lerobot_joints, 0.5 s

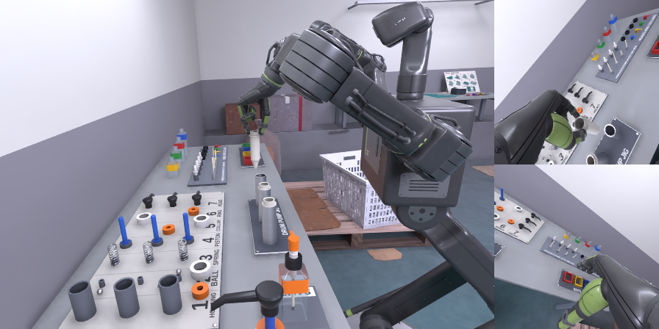R joints 21 118 23 113 116 -84 31, 328 -345 334, 0 0 -100, 100 0 0, 96, tips 15 -12 123, 21 106 124, 4 106 125, -13 107 122, -28 104 102. L joints 125 26 -90 109 90 -83 72, 425 15 246, 0 1 -100, -97 23 0, 13, tips 15 -27 125, 15 -65 125, 7 -45 64, -10 -42 58, -22 -41 52. Torso joints 342. Base. Camera 313 822 413, 16 -94 -31, -99 -15 -4
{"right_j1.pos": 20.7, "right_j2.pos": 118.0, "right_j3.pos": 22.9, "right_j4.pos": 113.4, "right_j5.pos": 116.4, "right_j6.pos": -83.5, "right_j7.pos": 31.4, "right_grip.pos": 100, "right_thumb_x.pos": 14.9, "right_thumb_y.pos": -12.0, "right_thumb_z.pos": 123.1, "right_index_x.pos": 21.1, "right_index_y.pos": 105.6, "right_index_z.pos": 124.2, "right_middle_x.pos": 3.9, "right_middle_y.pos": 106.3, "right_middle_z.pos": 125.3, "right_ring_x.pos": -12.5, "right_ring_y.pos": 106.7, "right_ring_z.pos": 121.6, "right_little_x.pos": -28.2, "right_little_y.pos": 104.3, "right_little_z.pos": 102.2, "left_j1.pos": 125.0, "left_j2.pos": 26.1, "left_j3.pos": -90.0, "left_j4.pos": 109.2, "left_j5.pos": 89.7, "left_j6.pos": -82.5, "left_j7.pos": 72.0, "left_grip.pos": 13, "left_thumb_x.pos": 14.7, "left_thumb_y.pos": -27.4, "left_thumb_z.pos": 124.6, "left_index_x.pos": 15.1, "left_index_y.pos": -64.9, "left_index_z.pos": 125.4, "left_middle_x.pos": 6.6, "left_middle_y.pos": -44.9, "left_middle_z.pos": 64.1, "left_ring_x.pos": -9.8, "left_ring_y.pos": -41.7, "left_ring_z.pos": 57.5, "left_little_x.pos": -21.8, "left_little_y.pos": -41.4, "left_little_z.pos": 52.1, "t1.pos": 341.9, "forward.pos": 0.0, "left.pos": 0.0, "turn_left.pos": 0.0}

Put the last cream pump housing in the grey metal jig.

{"right_j1.pos": 20.7, "right_j2.pos": 118.0, "right_j3.pos": 22.9, "right_j4.pos": 113.4, "right_j5.pos": 116.5, "right_j6.pos": -83.5, "right_j7.pos": 31.5, "right_grip.pos": 100, "right_thumb_x.pos": 14.9, "right_thumb_y.pos": -12.0, "right_thumb_z.pos": 123.1, "right_index_x.pos": 21.1, "right_index_y.pos": 105.6, "right_index_z.pos": 124.3, "right_middle_x.pos": 3.9, "right_middle_y.pos": 106.3, "right_middle_z.pos": 125.3, "right_ring_x.pos": -12.6, "right_ring_y.pos": 106.7, "right_ring_z.pos": 121.6, "right_little_x.pos": -28.2, "right_little_y.pos": 104.3, "right_little_z.pos": 102.2, "left_j1.pos": 123.4, "left_j2.pos": 23.7, "left_j3.pos": -90.3, "left_j4.pos": 111.5, "left_j5.pos": 87.9, "left_j6.pos": -81.1, "left_j7.pos": 75.6, "left_grip.pos": 0, "left_thumb_x.pos": 16.0, "left_thumb_y.pos": -35.3, "left_thumb_z.pos": 122.2, "left_index_x.pos": 16.2, "left_index_y.pos": -56.9, "left_index_z.pos": 123.5, "left_middle_x.pos": 6.6, "left_middle_y.pos": -44.9, "left_middle_z.pos": 64.0, "left_ring_x.pos": -9.9, "left_ring_y.pos": -41.8, "left_ring_z.pos": 57.4, "left_little_x.pos": -21.5, "left_little_y.pos": -41.4, "left_little_z.pos": 52.0, "t1.pos": 341.9, "forward.pos": 0.0, "left.pos": 0.0, "turn_left.pos": 0.0}
